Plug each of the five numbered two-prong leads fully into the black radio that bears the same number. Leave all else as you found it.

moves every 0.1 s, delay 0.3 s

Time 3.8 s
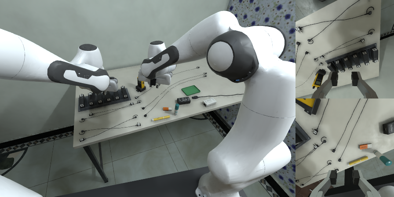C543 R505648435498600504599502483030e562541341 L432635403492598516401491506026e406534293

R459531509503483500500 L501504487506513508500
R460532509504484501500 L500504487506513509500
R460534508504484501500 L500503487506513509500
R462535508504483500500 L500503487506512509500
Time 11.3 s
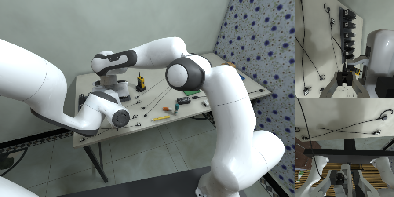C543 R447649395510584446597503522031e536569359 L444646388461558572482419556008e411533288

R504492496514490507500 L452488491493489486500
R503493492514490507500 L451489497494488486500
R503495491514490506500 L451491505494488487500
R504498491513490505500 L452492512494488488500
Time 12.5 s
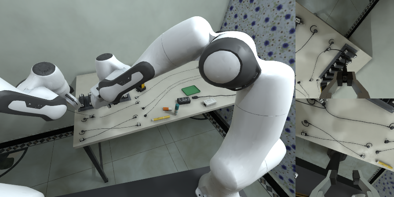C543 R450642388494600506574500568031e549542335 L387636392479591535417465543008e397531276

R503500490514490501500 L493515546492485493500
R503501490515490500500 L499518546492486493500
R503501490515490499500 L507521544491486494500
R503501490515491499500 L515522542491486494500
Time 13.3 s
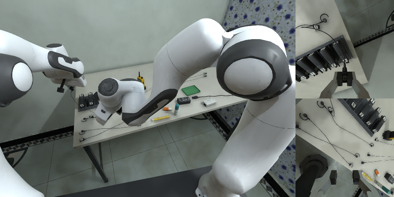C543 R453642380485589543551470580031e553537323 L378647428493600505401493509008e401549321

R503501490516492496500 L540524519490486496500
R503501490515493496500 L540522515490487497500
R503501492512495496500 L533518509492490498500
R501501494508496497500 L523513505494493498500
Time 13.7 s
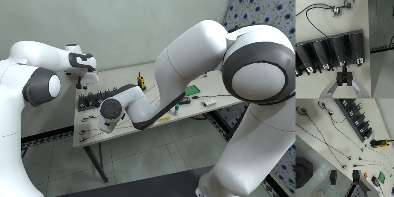C543 R455643375481577561538449577031e553536320 L390657442501599490401499486008e404567337

R500500497504498499500 L511505502497496499500
hold
L500500500
R500500500
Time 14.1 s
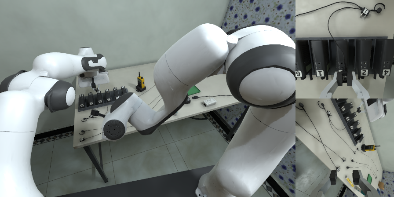C543 R456643372478563574528431567031e553535317 L407666448508597476405500468008e406583345

hold
L500499500
L500500500
L500503500500500501500
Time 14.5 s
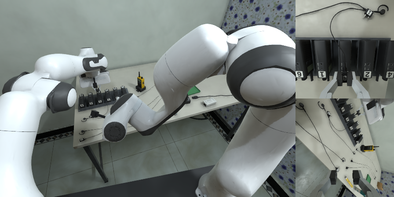C543 R456644371478562575527430566031e553535317 L408667448508597475406500467008e406584345

L500506500
L500507500499501501500
L499505500
L500504501
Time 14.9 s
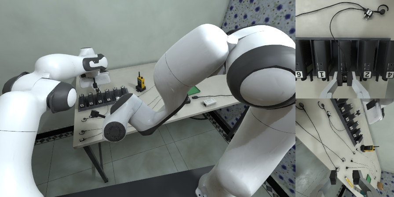C543 R456643371478562575527430566031e553535317 L408667448508597476406500466008e406584345

L500503501
L500504500
L500503500
L500503499
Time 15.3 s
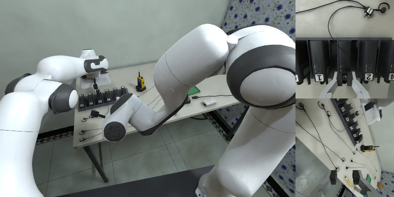C543 R456643371478562575527430566031e553535317 L408670448507596475406498467008e406586346

hold
hold
L500504500
L500507500
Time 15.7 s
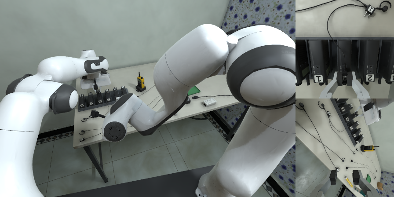C543 R456643371478562575527430566031e553535317 L408671448507597475406498467008e406587346

L500510500
L500511500
L500513499
L500513499
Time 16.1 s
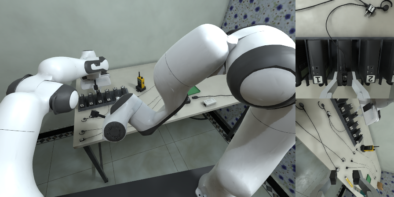C543 R456643371478562575527430566031e553535317 L407672449507597475406498467008e406587347

L500508500
L500502500
hold
hold
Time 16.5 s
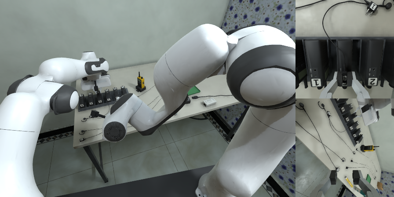C543 R456643371478562575527430566031e553535317 L408673449507597475406498467008e406588347

L500500500
L500499500
hold
hold
L500499500500500500518
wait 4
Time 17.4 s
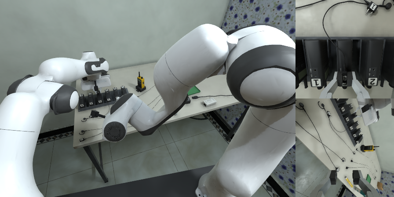C543 R456643371478562575527430566031e553535317 L408674448507597475406498467008e406588347

hold
R502500500501500500496 L500499500501502500504
R504499500503499499500 L500497500501505499500
R506499499505498498500 L500494500502510497500
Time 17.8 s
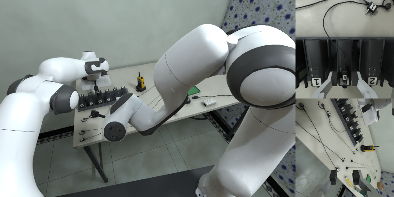C543 R456643371478562575527430566031e553535317 L408673449507597475406498467026e406588347

R508499500507497498500 L499493499504515496500
R510499500508497497500 L499492498505517496500
R511499500508498497500 L500492497504517496500e502484494
R510499500507498497500 L499493496504517496500
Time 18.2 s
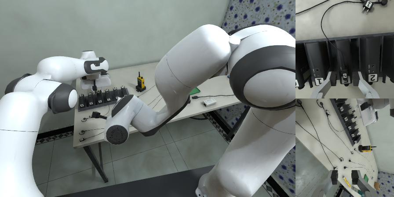C543 R458643371477559578525426563027e553535316 L407672448507597477402502478030e406586346

R508499500506498498500 L499494495504518497500
R504499500504499499500 L500494494505518497500
L500495493504517497500
L498495493504517497500
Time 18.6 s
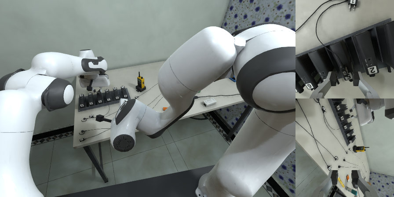C543 R463643371476550583519418555027e555534314 L407668447507598481401509506030e406579343

L499497493504518497500
L499497492505518497500
L499498492505517498500
L498498492504517498500
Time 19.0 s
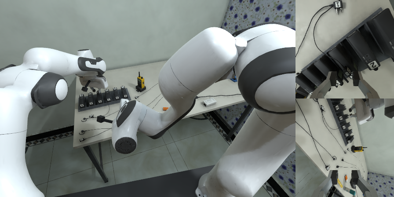C543 R463643371476548584518417553027e555534313 L407667444507599485406511531030e405572340

L499499492504517498500
L499500492504518498500
L500500492504518498500
L499500492504517499500
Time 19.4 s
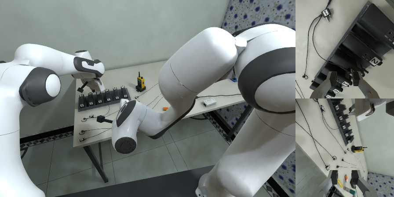C543 R463643371476548584518417553027e555534313 L406666440507599491420511560030e403566336

L499500491504517499500
L499501492504518499500
R500500500 L498502492504518499500
L499501492505518499500
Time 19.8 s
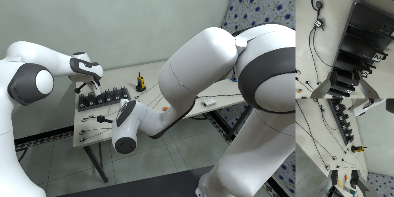C543 R463643371476548584518417553027e555534313 L406665437507600495440508580030e401561333

L499501492505517500500
L498501492504517500500
L499503492504518500500
L499502492504518500500
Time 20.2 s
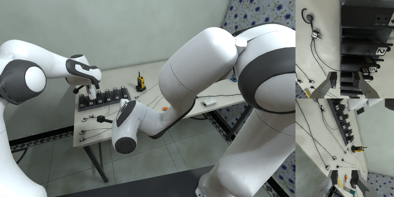C543 R463643371476548584518417553027e555534313 L406666434508600500463503593030e399558330

L500502492504518500500
L499502493504517501500
L499503492504517501500
L499503492504518501500
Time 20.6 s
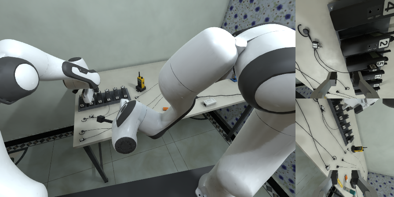C543 R463643371476548584518417553027e555534313 L405667430508600504490497599030e397555327

L498503492505518501500
L499503493505517501500
L499504493504517502500
L499504493504518502500
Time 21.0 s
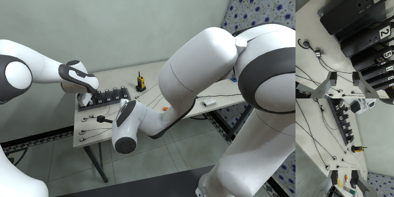C543 R463643371476548584518417553027e555534313 L405668426508599509522489597030e395553325

L499503492504518502500
L499504492504517503500
L499504493504517503500
L499504493504517503500
